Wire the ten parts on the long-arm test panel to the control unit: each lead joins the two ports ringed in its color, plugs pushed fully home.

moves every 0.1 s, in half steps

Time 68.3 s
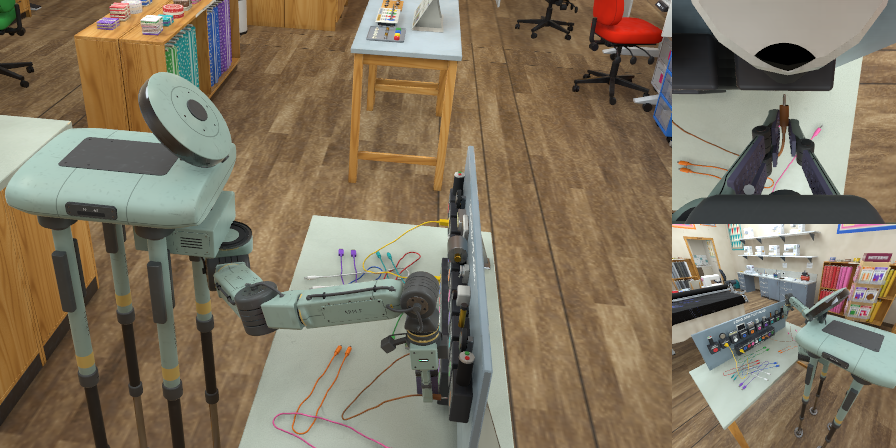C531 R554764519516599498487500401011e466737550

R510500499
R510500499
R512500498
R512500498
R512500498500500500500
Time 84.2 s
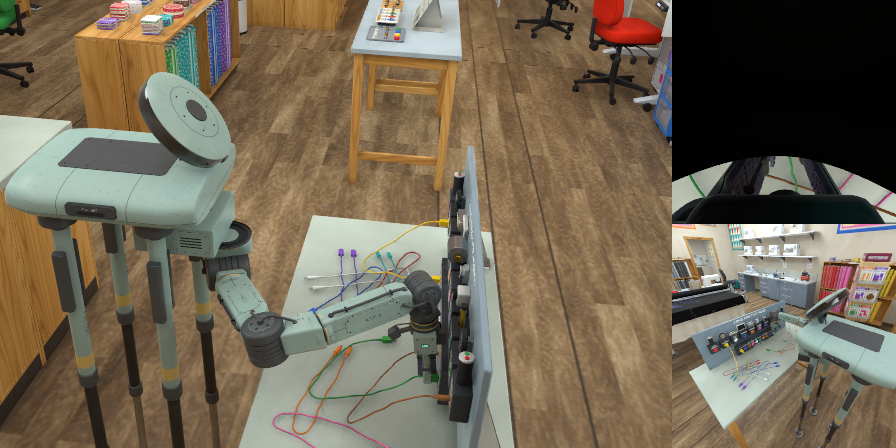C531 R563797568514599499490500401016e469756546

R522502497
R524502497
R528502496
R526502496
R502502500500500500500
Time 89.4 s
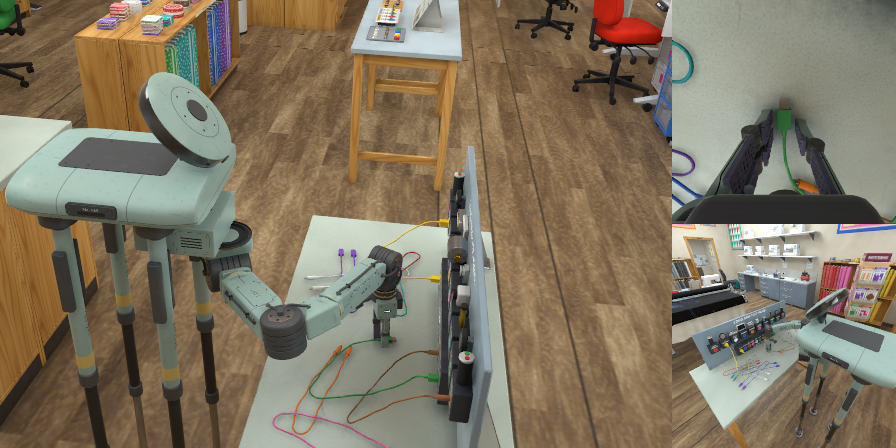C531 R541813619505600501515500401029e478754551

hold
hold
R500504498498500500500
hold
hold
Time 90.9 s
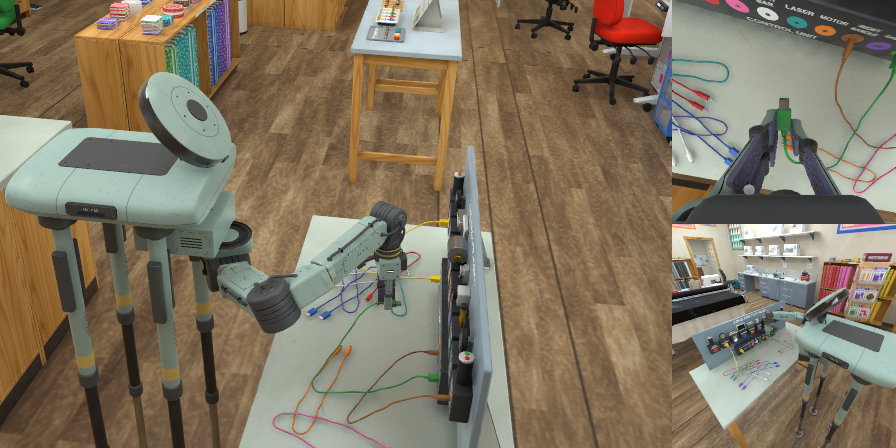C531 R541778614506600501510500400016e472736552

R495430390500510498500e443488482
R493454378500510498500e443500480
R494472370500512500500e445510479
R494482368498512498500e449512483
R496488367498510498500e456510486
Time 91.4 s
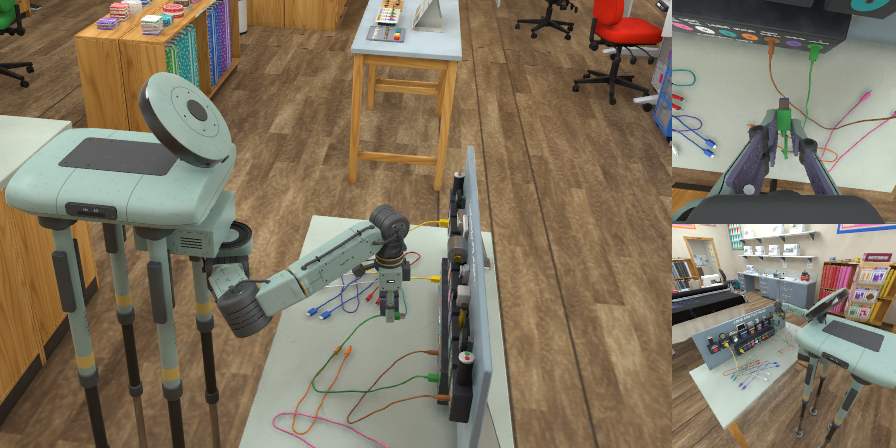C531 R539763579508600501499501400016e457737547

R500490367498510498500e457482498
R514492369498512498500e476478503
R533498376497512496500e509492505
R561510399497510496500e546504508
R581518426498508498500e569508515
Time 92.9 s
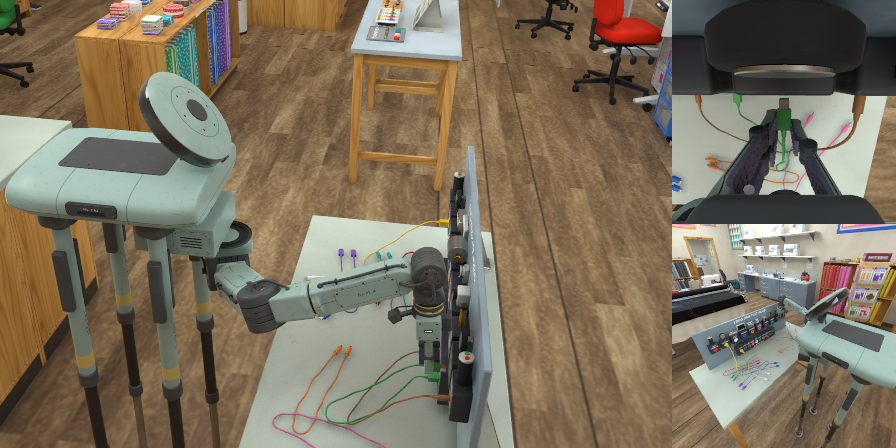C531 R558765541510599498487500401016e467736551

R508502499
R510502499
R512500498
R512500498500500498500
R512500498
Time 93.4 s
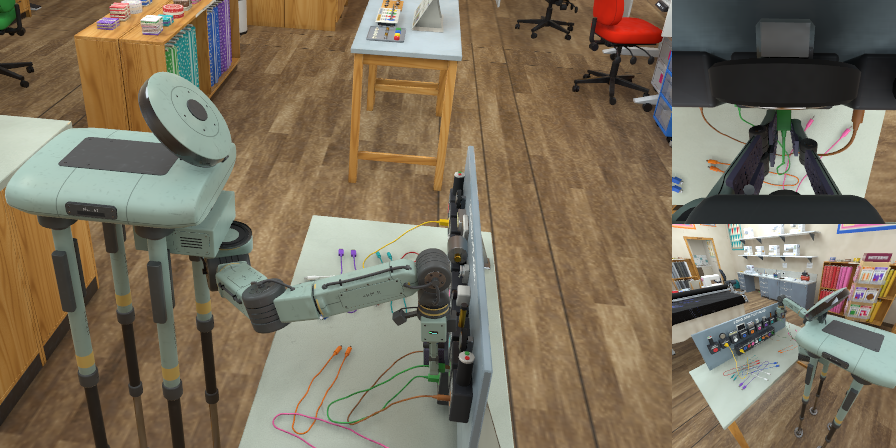C531 R561765541511599499487501401016e470737552

R512500498
R514500498
R514500498
R516500498
R520500499
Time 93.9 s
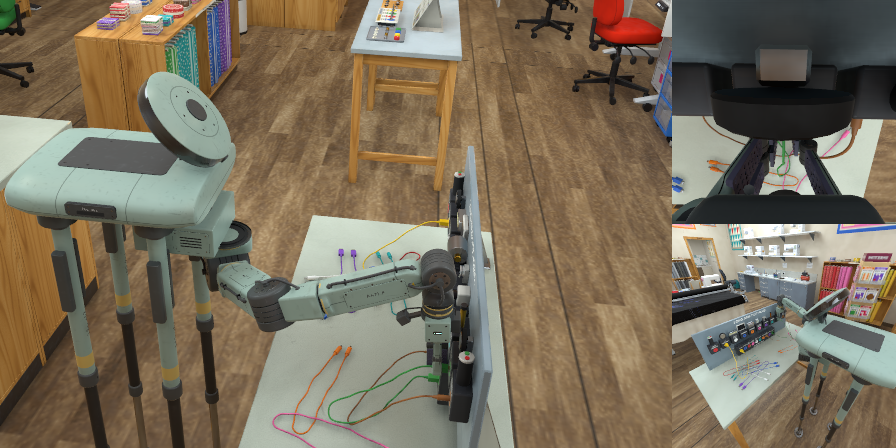C531 R562765541510600500488501401016e473737553

R522500499
R520500499
R524500497
R528500496
R502502500500500498500
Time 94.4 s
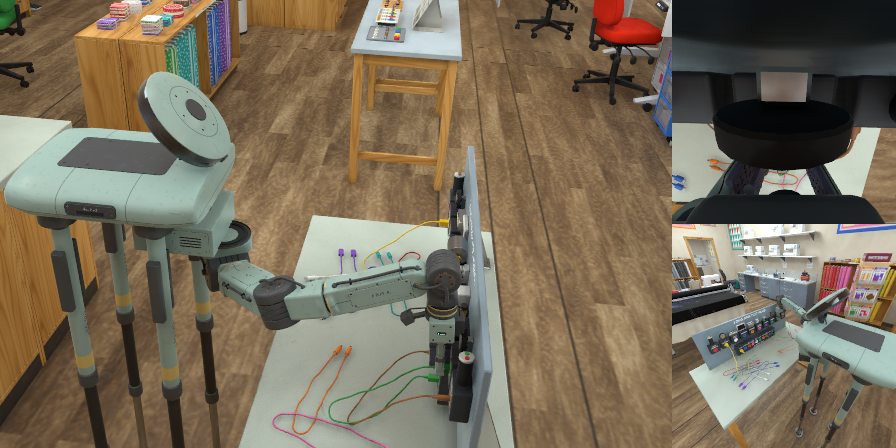C531 R564765540508600500488501401016e476737554

R500502500497502494500
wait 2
R502500502
hold
R502498502500500498513
hold
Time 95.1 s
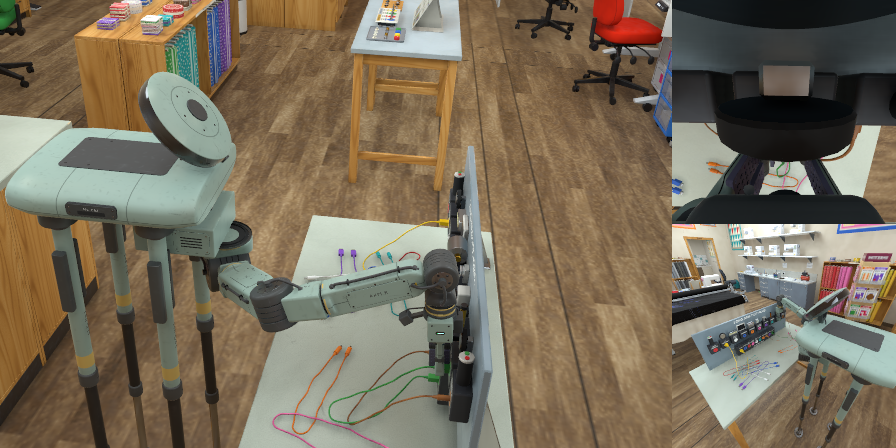C531 R563765541510600499488500401017e474737553

hold
hold
hold
hold
R473486512500496498500
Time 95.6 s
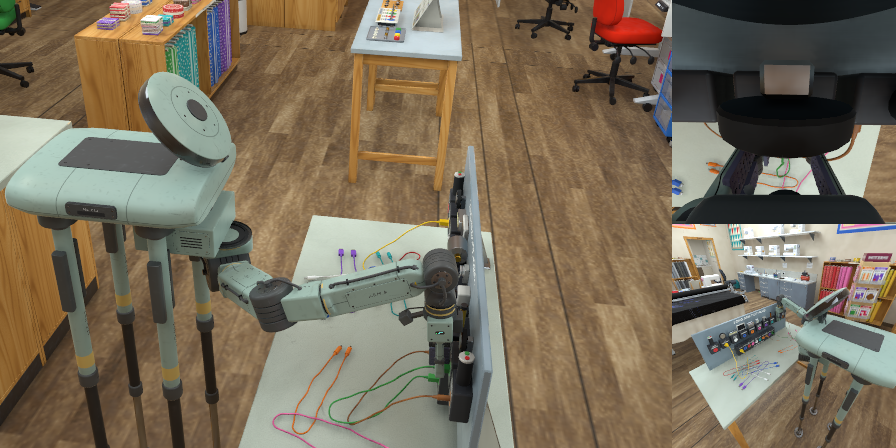C531 R563765541510599499488500401028e474737553

R448474530500490498500
R441472567500478498500e439490480
R454480605502466500495e458492488
R472490629502460500500e483494496
R485496637500458500500e504500501
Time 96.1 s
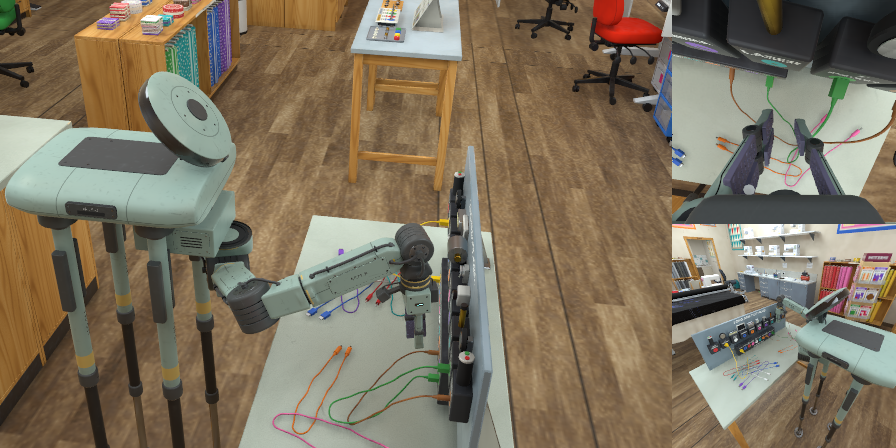C531 R552760561512599501510500401024e463735549

R493502636500458500500e523502507
R497504638502456502500e538502513
R499506639502456502500e545500518
R501504639502456500500e552498523
R499504637502458500500e556498526
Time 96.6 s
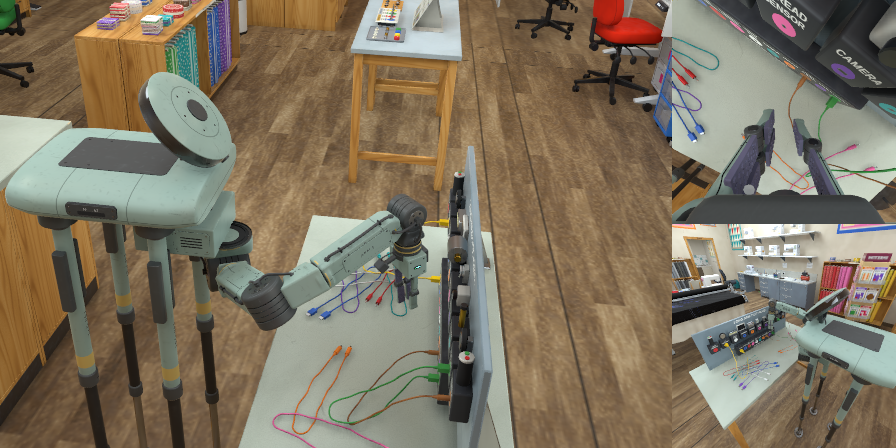C531 R551761597511599505547499412024e472735553

R499504635502458500500e563498534
R499504637502458500500e568496541
R501504637502458500500e571496549
R501504635500458500500e573494557
R498506633500458500500e571496561
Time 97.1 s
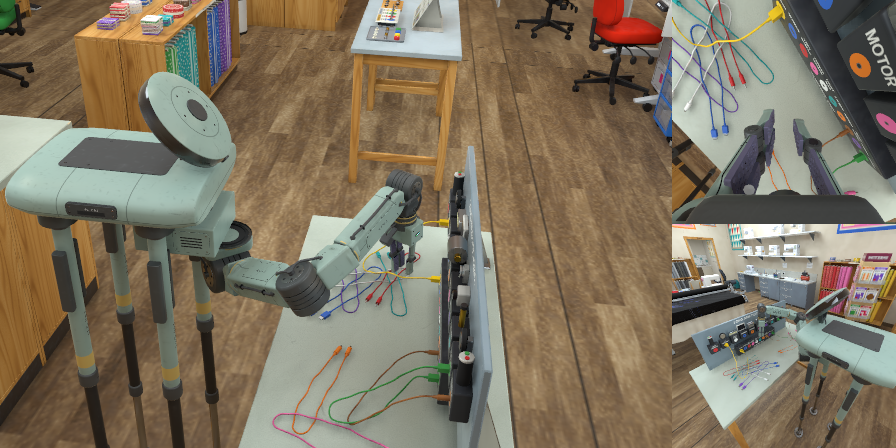C531 R551762634508599509577499436024e490733565

R499506635502458500500e570496569
R501504635502458500500e569498577
R500506633502460498500e566500584
R501510635502458498500e565502592
R500522633502458500500e559510593
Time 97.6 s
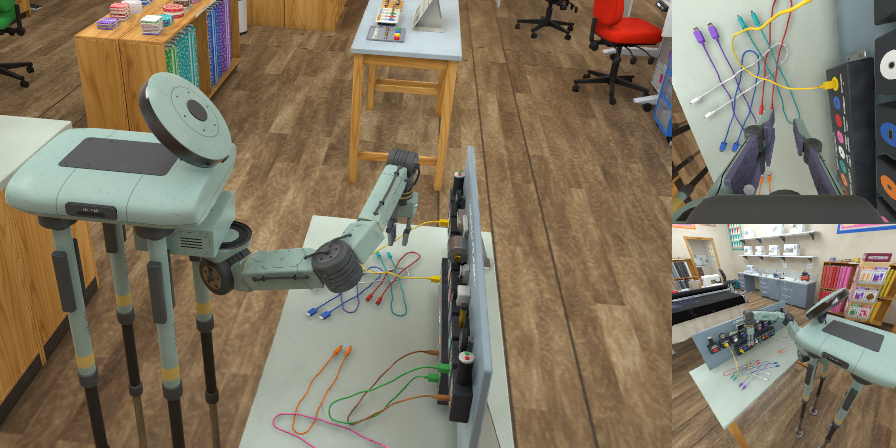C531 R551763670505599512596499471024e509733587

R504536627502460500500e553518592
R505552624502458500500e549526592
R508566614502458498500
R510582602502460498500
R511594593502460500500e533554574
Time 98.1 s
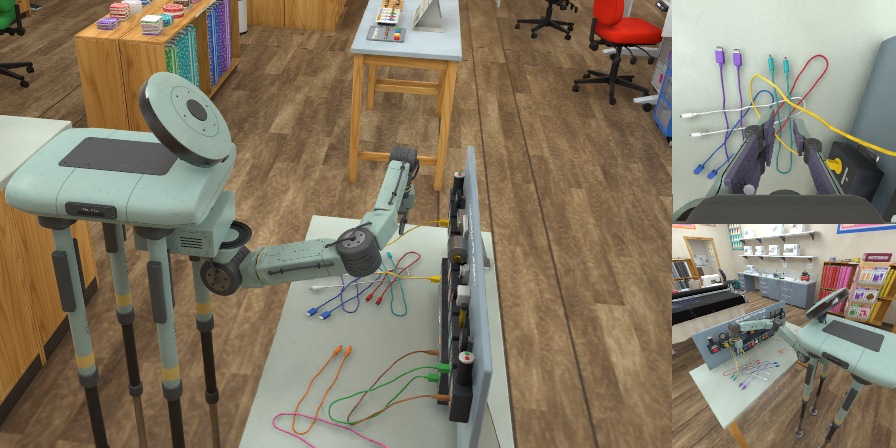C531 R552778701500599513600499508024e522741612

R512600583502468500500e525552565
R512598569502478498500e520554556
R509582553502488498500e511542539
R509560537
R506530517
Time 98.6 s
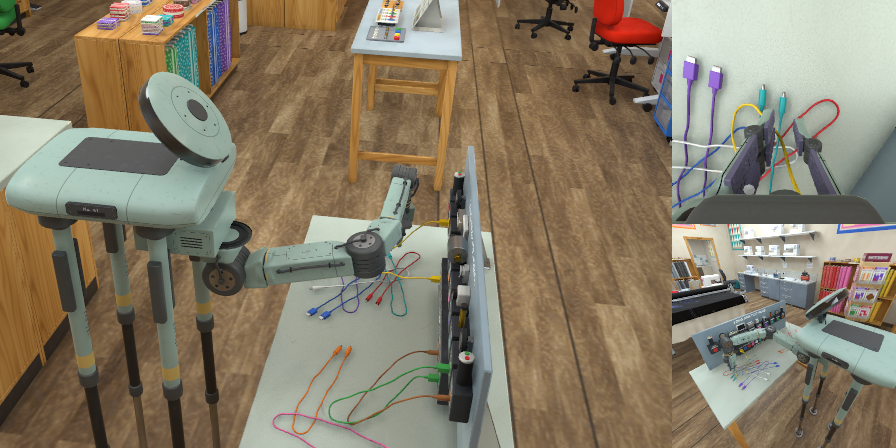C531 R555801719497599513596499527024e526752627

hold
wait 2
R500500500
hold
hold
R500502498
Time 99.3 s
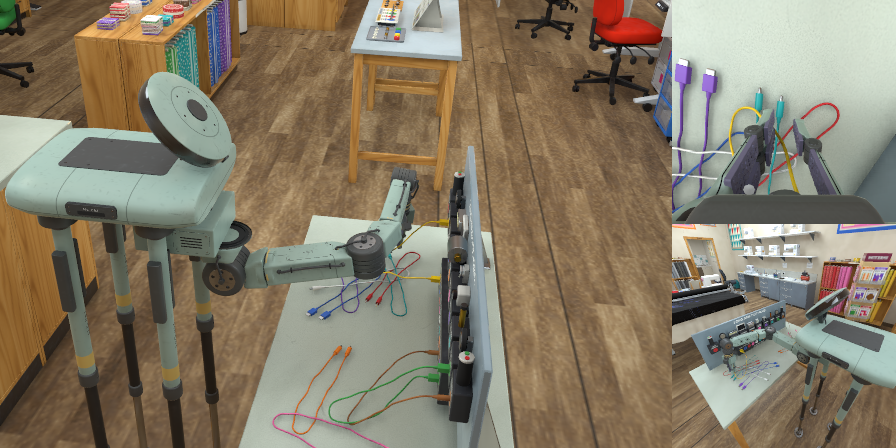C531 R555802720498599513596499526024e526753627

hold
hold
hold
R498466500500502500500
R498428498500504500500
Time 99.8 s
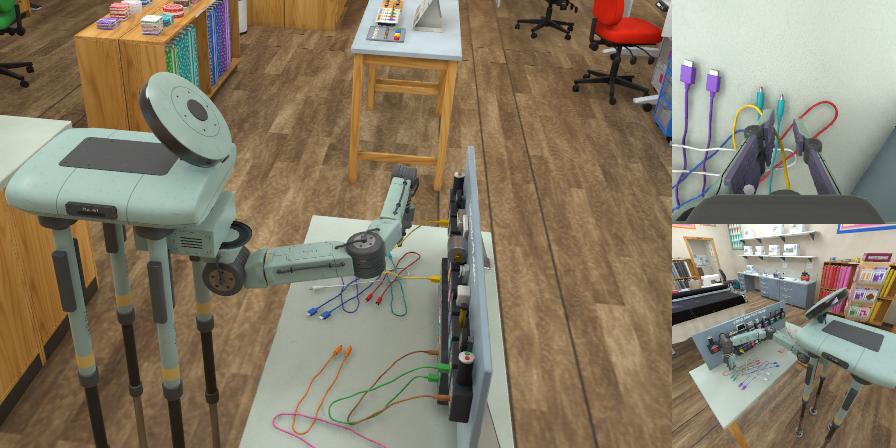C531 R555798719498599514597499525024e526752627

R497396490500510500500e488446500
R490384475500516502500e484436488
R480386446500520500500e480438458
R469408420500520500500e478452428
R459438395500520502500e472466399
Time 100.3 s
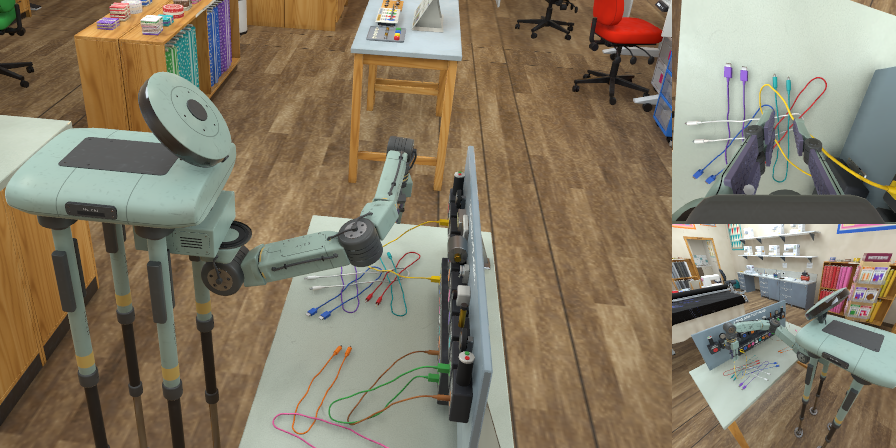C531 R549771706500599514599499510024e522738619

R453464383500520502500e468482383
R451486378498520502500e461496378
R448496376498520502500e453502379
R448502372498520502500e443508379
R450502372498520502500e433512382
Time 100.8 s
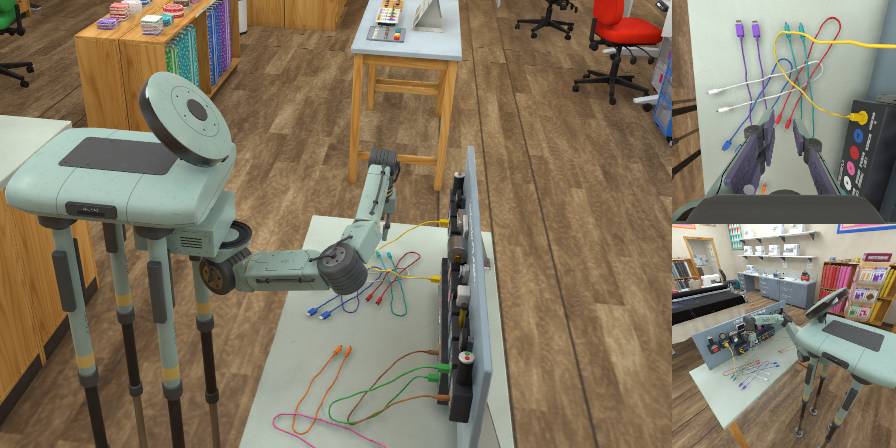C531 R536767673503599514600499492024e510736587

R448502372498520502500e426518389
R448502374500520502500e419522396
R450502376501520504500e410524402
R450502374499520504500e384502407
R448504374498520502500e373502415
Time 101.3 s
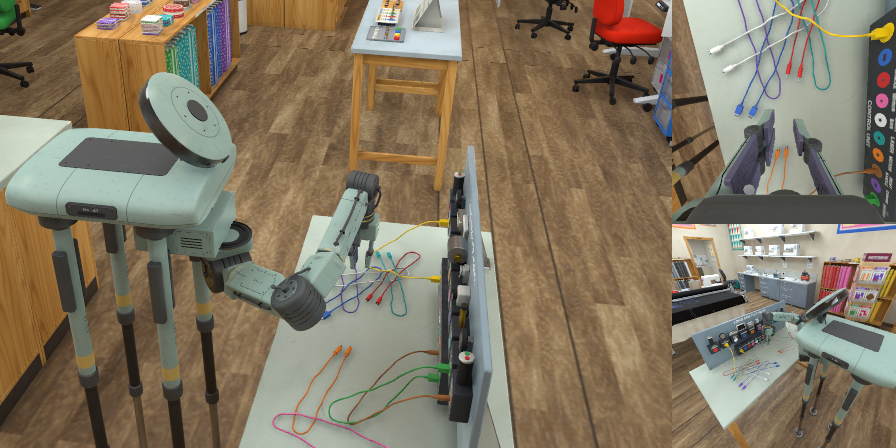C531 R524768644504599514597500475024e486740559

R448506374498520502500e362504424
R451520378498518502500e360514437
R451538380498520502500e349518448
R458564399500520502500e364528464
R466590418500520502500e389550473
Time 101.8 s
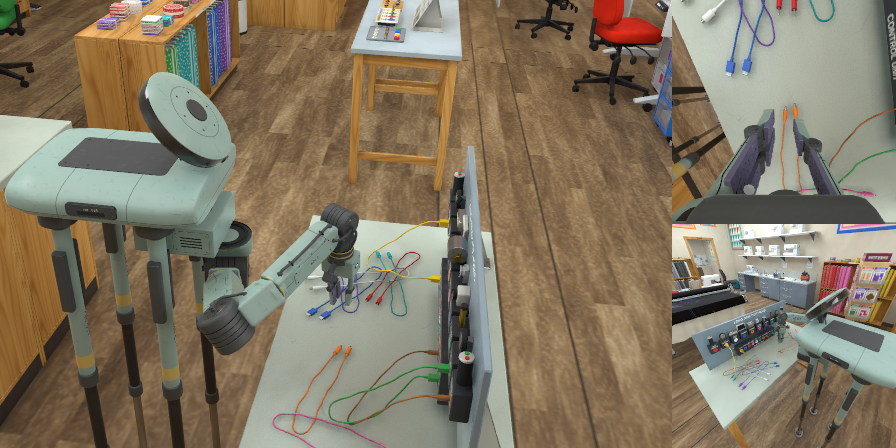C531 R511775613506599513591500458024e449745543

R478612446498516502500e429564480
R490614475498510500500e462562487
R495598491e479550493
R497566496500502500500e490532497
R500536500
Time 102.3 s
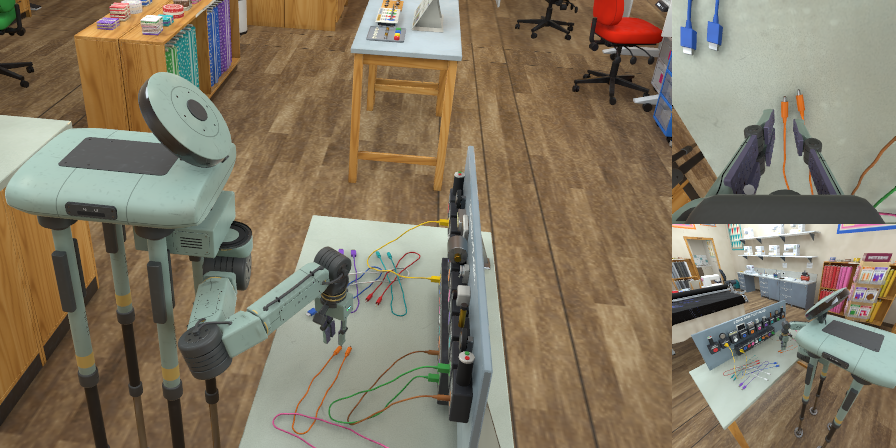C531 R508802605506599513587501450024e437759540

R500512500
hold
hold
hold
R500522502
R500544502498500498500
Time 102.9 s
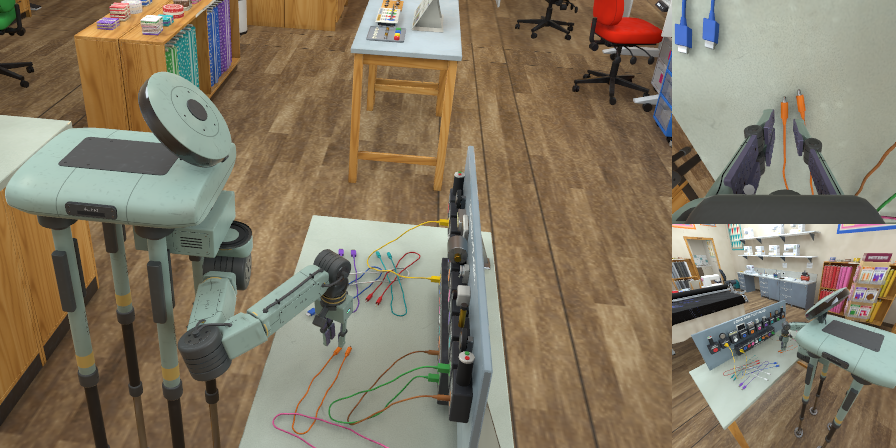C531 R508804605507599512587501450024e437761540

R498546500
R498534500
R500522500
R500514500
R500506500
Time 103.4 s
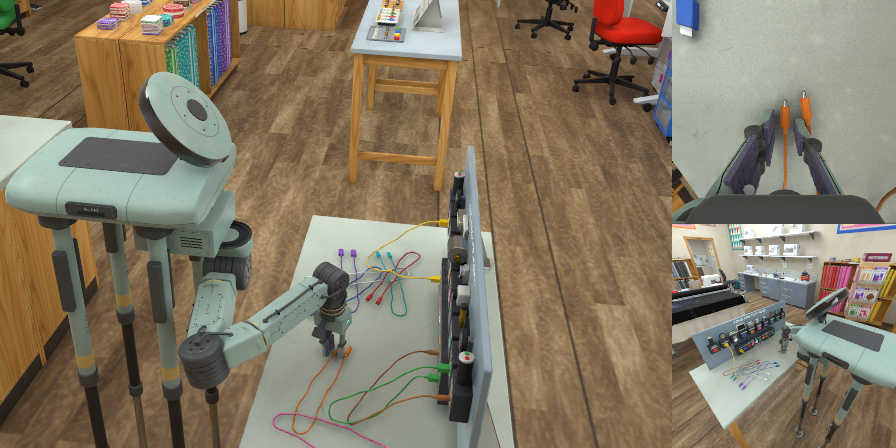C531 R508812605507599512587500450024e436765540

R500506500500500500476
hold
hold
hold
hold
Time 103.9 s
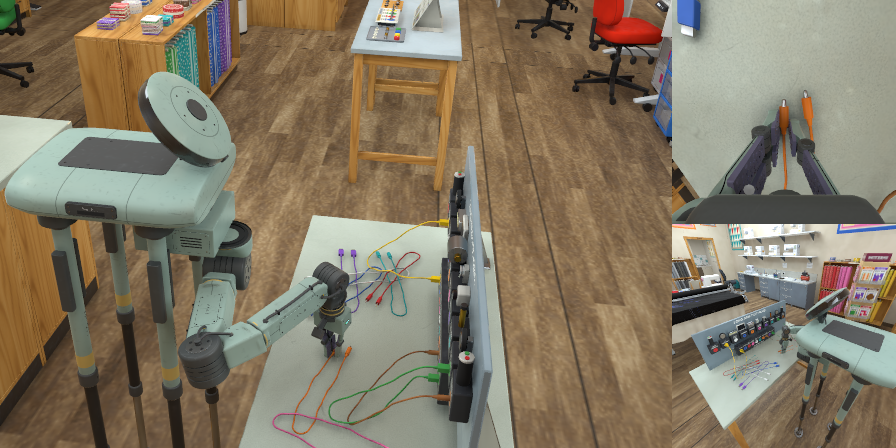C531 R508813606507599512587500450011e436765540

hold
hold
hold
Re502512500
Re508534501
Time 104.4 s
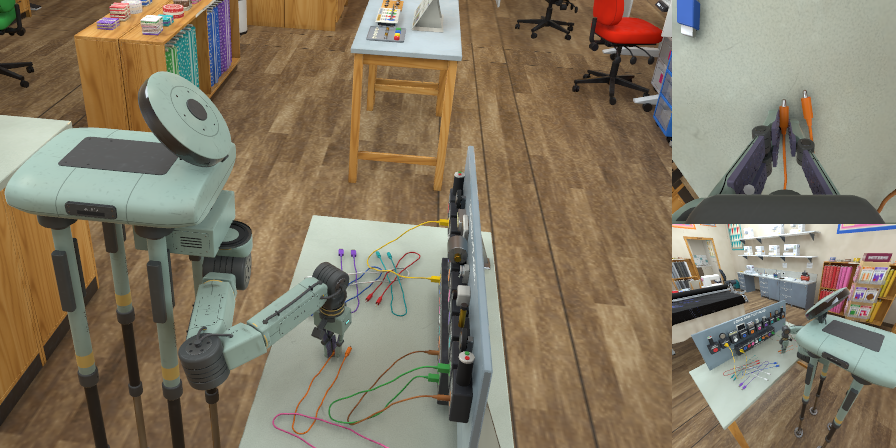C531 R508813605507599512587500450011e436766540

Re514560502
Re519570505
Re519568507
R502502502e524564511
R504478499e521514505
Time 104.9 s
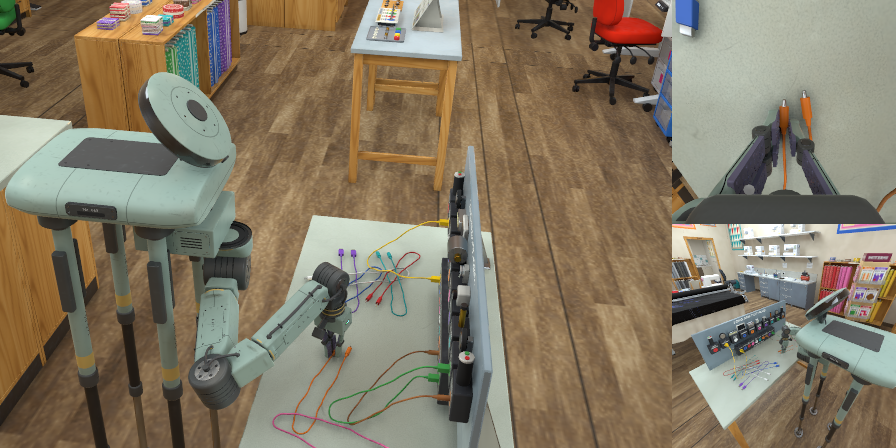C531 R508812605507599512587500450011e441782541

R508444497e516464496
R505406493500504500500e522432495
R501380494500508500500
R495370493500510500500
R490366489502512500500e505412503
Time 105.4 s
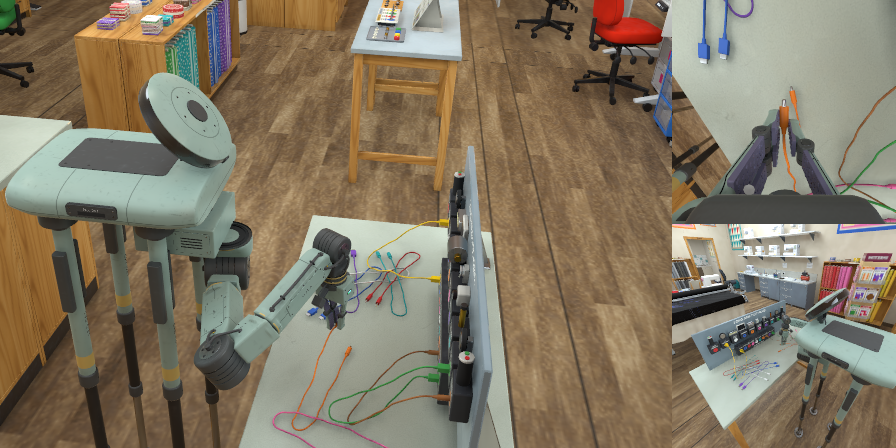C531 R508784603508599511583499445011e446766540

R488366484504512497500e491416505
R489368477503514495500e483424506
R490368473508514485500e475444508
R492366471513514474500e462462505
R492366471517512465500e462480503
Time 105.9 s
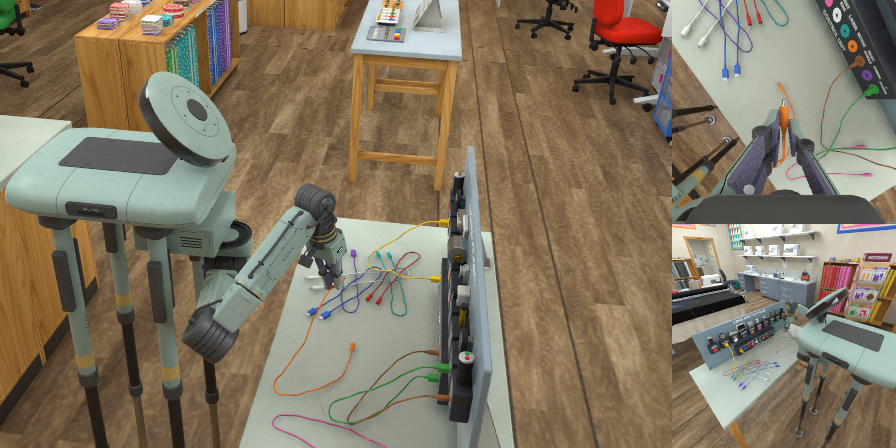C531 R506749597524596516575492435011e440749541

R494366473521512461500e462490501
R496368472522512457500e466496501
R496364470524514454500e470494502
R494366471526512456500e476498501
R494368471526512456500e480494503
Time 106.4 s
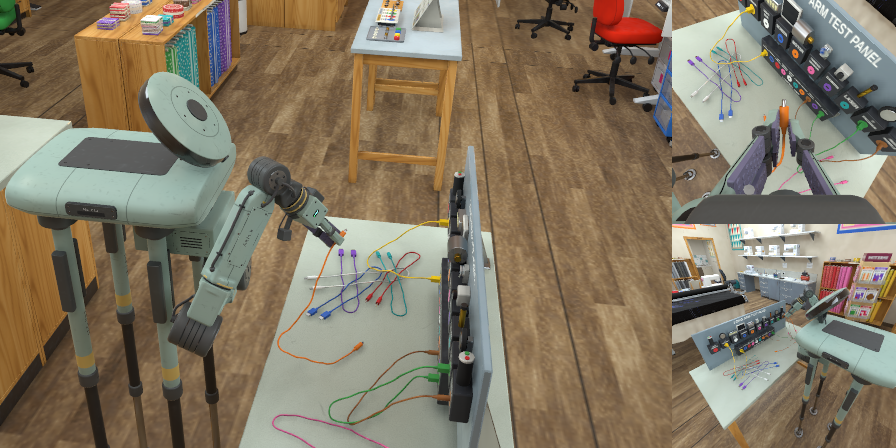C531 R504713590560574531562481424011e432746542

R494366471528510456500e486494502
R494366471528510456500e490496501
R494366471530510455500e496494503
R494362471530508455500e500494502
R494360471532506455500e505488503
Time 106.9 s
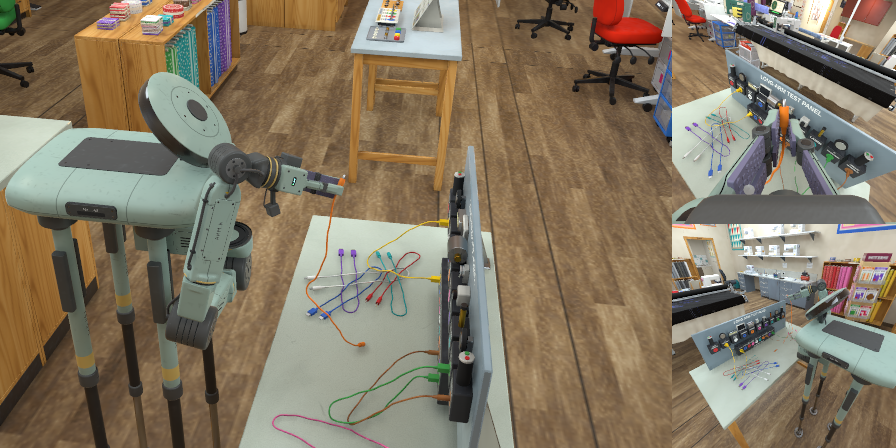C531 R503678583585536539548480415011e430743543

R494360469532506455500e506488503
R494364471532506457500e511484505
R494362475531506459500e515478506
R506374499528504468500e520464511
R521388531525502474500e520456515
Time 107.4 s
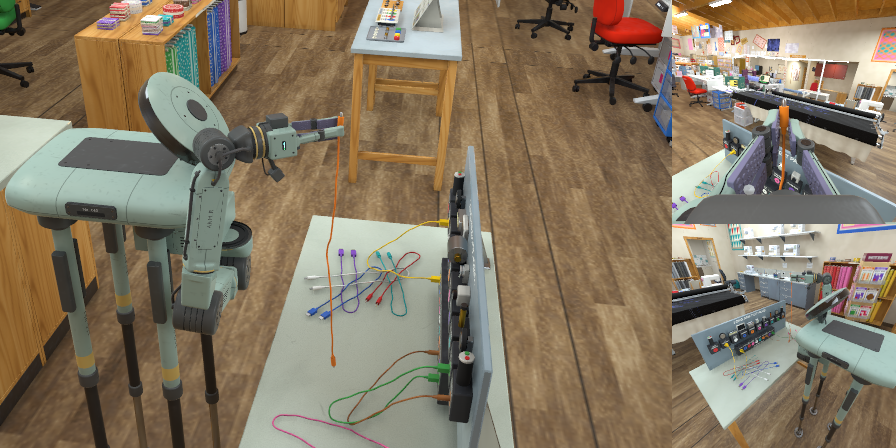C531 R502643579591496540540490409011e434736545

R538444569520502487500e516474510
R550502598516502498500e506494501
R554540612511502507500e500498500
R552556612508502515500e499486506
R551562608505500522500e500470514
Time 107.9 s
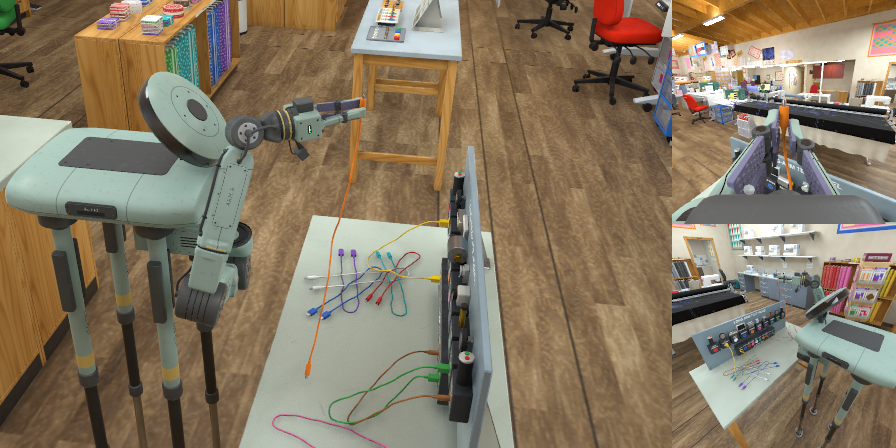C531 R514645602592494538538501407011e435731547

R551564604504500526500e513462518
R544562583502502528500e538470515
R539566565500502526500e562482512
R535570546498502527500e550490509
R533580536496502531500
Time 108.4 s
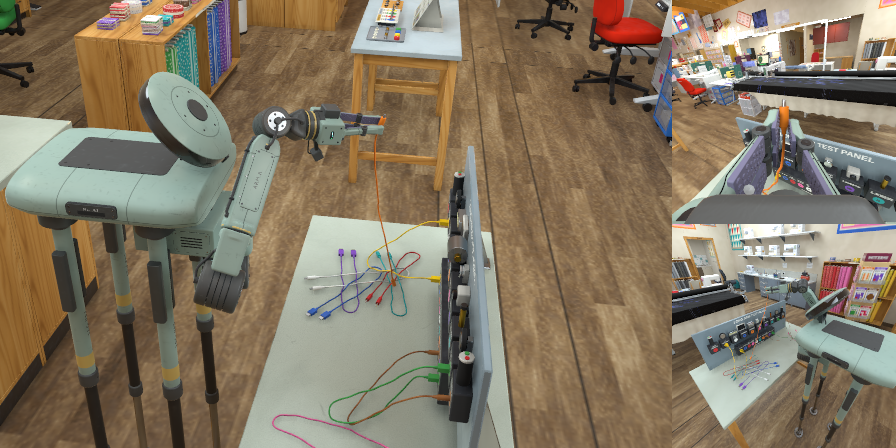C531 R526665624591518536534511407011e445725551

R531598518495504537500
R531618504494506543500e504496501
R531628488492506547500e502500500
R525632476491508550500e504500501
R524634470489510552500e514504500
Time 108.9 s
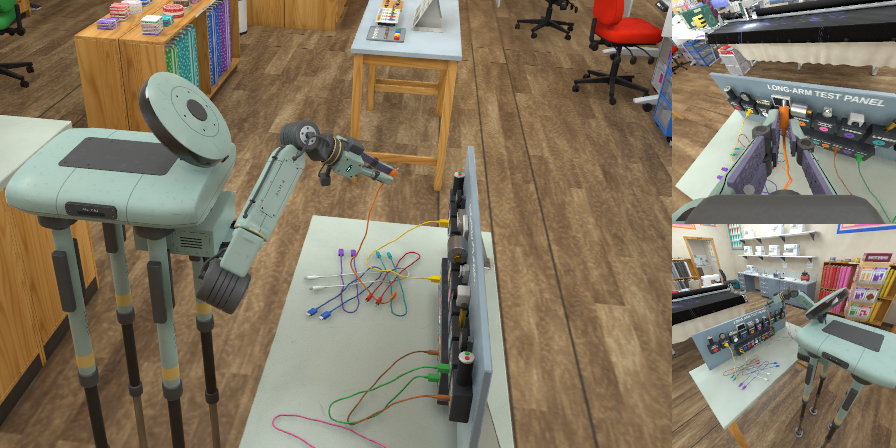C531 R534698622578556528522517404011e447724551

R524634470489510552500e540514498
R524630472489510550500e544514500
R524630470487512548500e533504505
R522632471485512549500e527494508
R522632471485512549500e534494511
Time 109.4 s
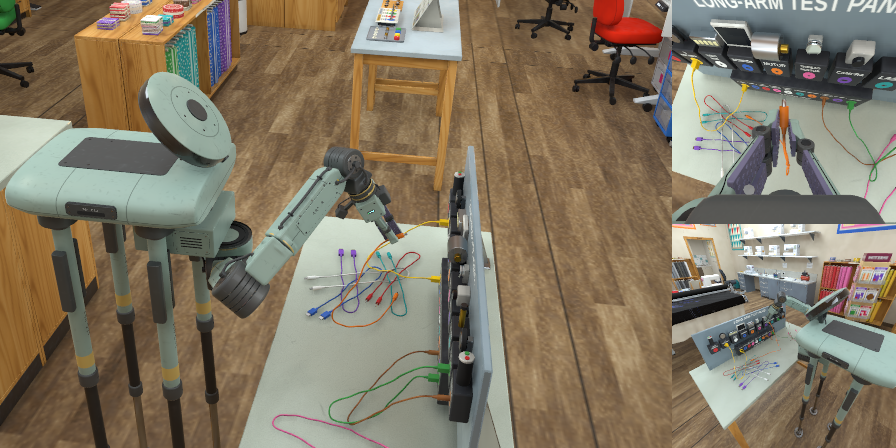C531 R540733615547587514506512401011e456727552

R524628470484514545500e538496513
R524630470486514542500e544500514
R526628472487514534500e544508510
R530622472489514524500e541520504
R539620474494512515500e536534497
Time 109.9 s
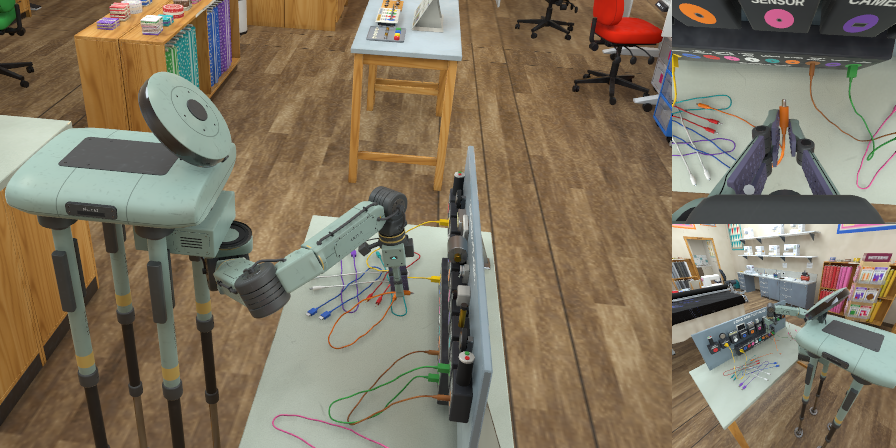C531 R547764608519598500492501400011e467728554

R547622477497510506500e536544495
R554614482e536548495
R559604486500502498500e536548497
R553584491e536542501
R544560494e529530504
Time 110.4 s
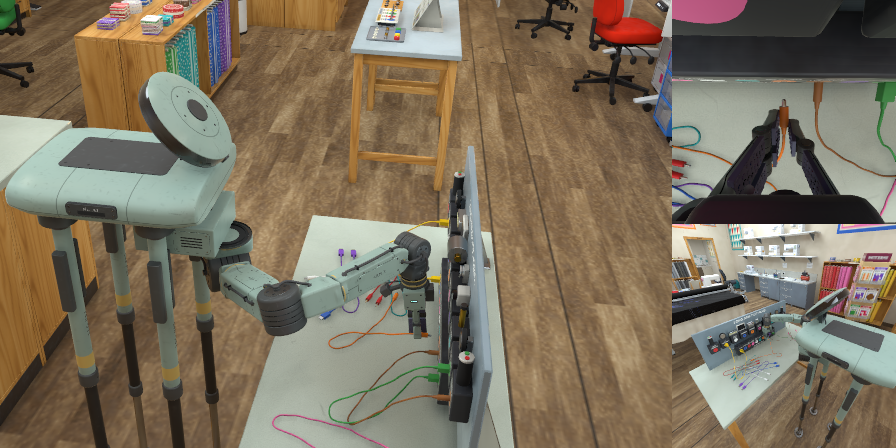C531 R561794603514599497487499401011e477740554

R526532498
hold
hold
hold
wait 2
R502500500
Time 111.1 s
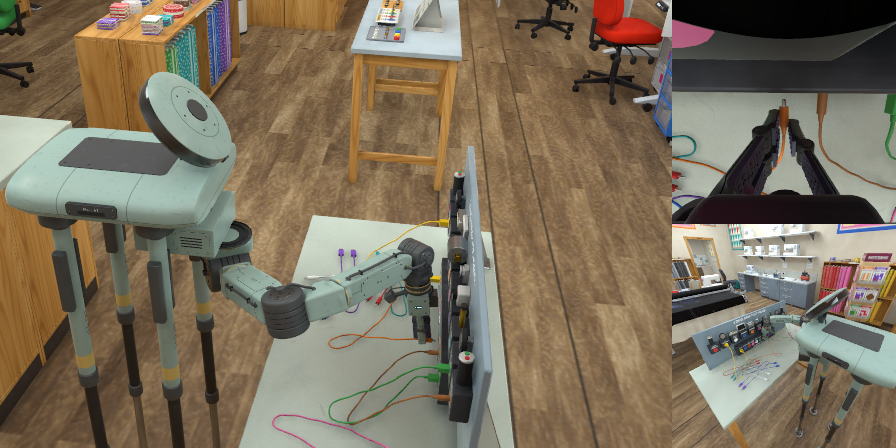C531 R564797603516599497487499401011e479742554

R506500497502502502500
R508500497
R510500497
R510500499
R512500500
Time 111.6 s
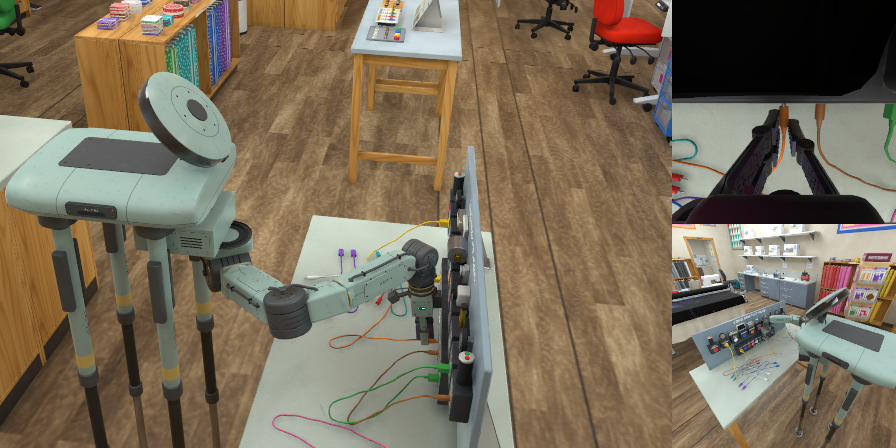C531 R565797602515599498486500401011e481743554

R512500500
R514500498
R516500496500500498500
R516500496
R518502496
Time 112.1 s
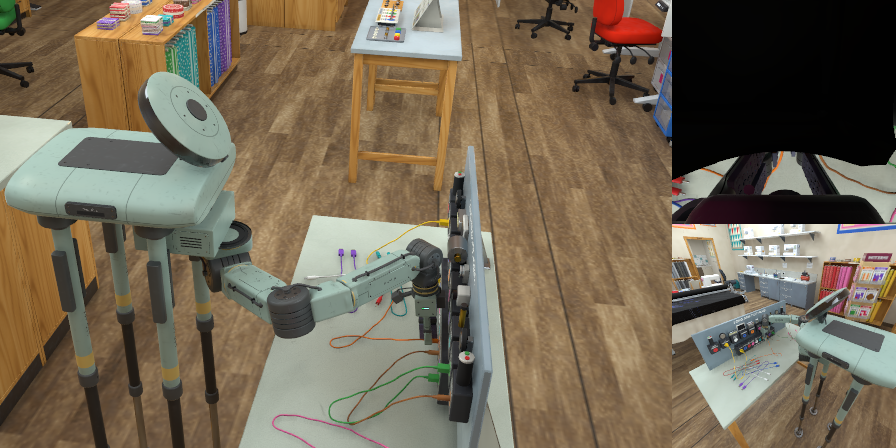C531 R568797602514599498487500401011e483743556

R518502496
R520502495
R525502494
R527502494
R527502494
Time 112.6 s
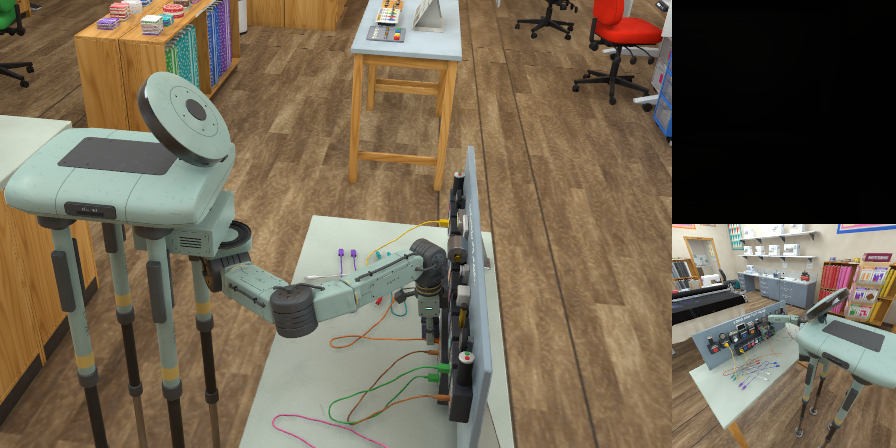C531 R569797602513599499487500401011e484744557

R502502498500502498500
hold
hold
hold
hold
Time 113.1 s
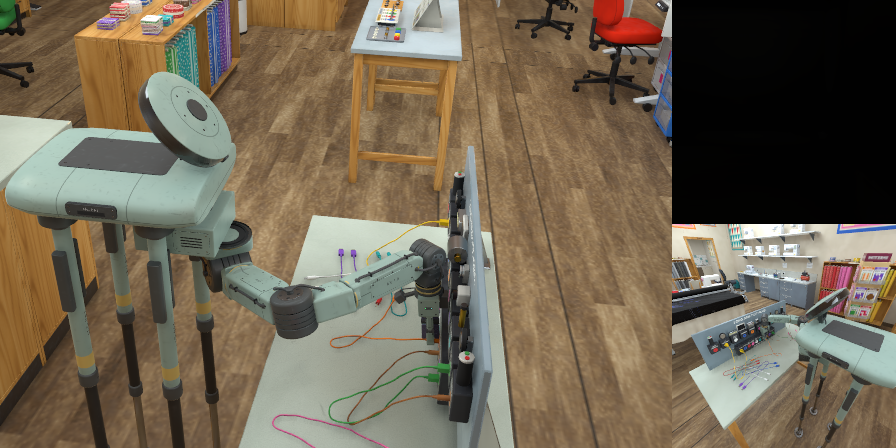C531 R569797602513599499487500401011e484744556

hold
R502502498499502496500
R500502498
hold
hold
R500500498498502500513
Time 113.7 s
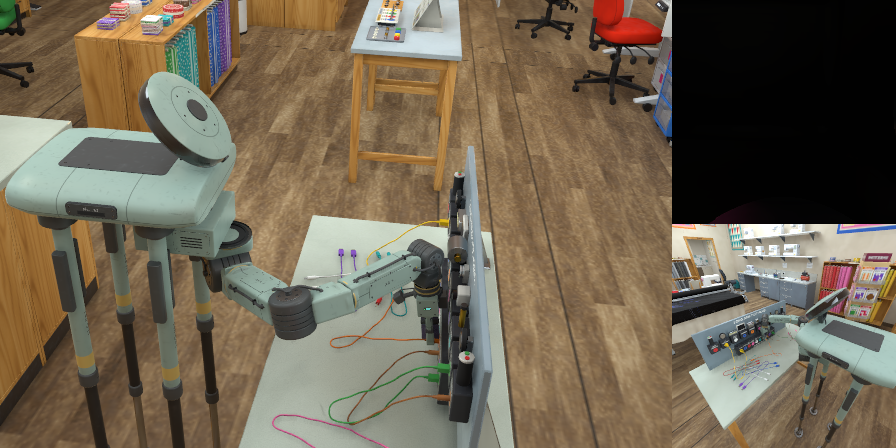C531 R569797602515599499487501401011e483744556

hold
R500500498500500500500
hold
hold
hold
hold
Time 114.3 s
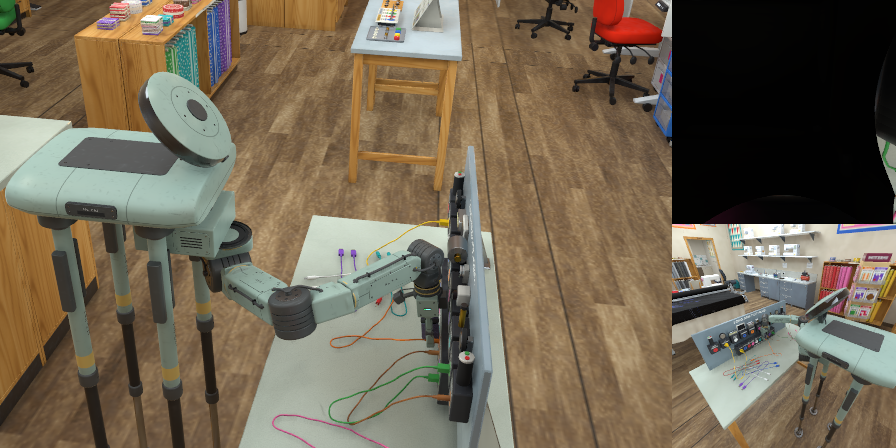C531 R569797602515599498486500401024e483744556

hold
R472478504
R443452508e458470486
R421424511500498500500e441456484
R413406516500492500500e440454488
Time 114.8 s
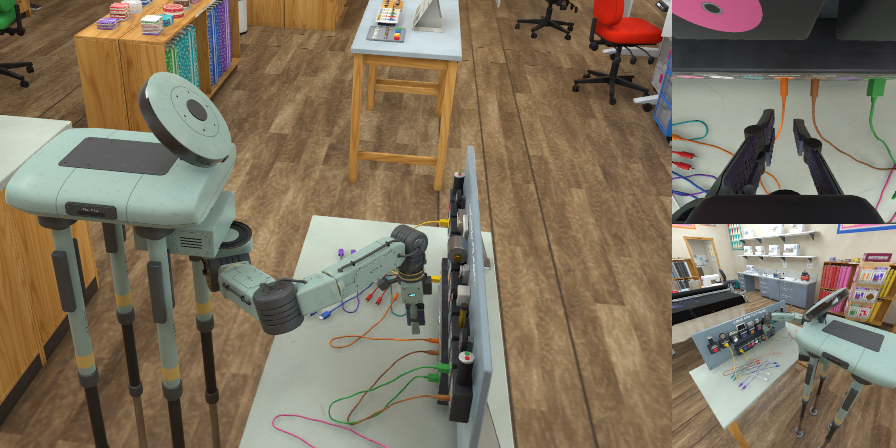C531 R557785604516599498488500401024e475739553

R421398527500474500500e453460494
R431398544500456502500e476466503
R455420581498448502500e519474520
R480448616498444502500e556480537
R499474637500442502500e582484551
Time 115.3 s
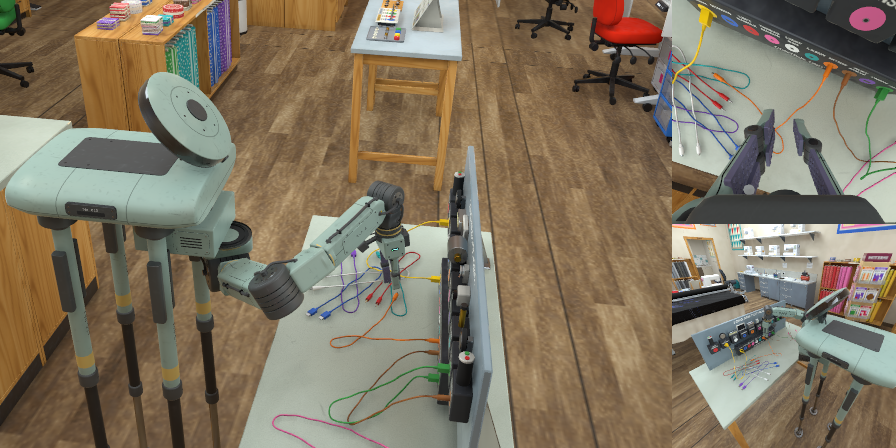C531 R544765624515599504529499404024e474731556

R507488638500444502500e591490560
R511496640500444502500e595496570
R513500638500444500500e589500576
R515500637500444500500e587502585
R516500641500444500500e584502595
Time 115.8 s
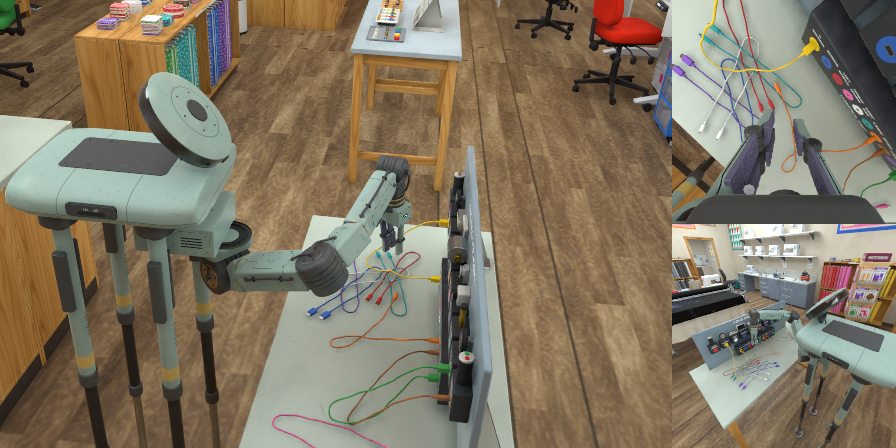C531 R548764661510599510573499431024e498729576

R515502639502444500500e579506602
R515502635502446500500e569510605
R517502635502446500500e560510613
R517508639500444498500e553514622
R517524635502444498500e545522619
